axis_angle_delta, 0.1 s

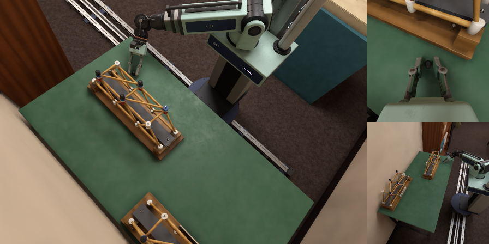R 506 -272 21, 68 40 -61, 50 -87 0, 24. Base. Camera 904 271 1012, -35 -18 -92, -68 72 12

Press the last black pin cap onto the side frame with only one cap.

position: 0.0 0.0 0.0; rotation: 0.97 0.18 0.15 0.1; gripper: 0.0
base: 0.0 0.0 0.0
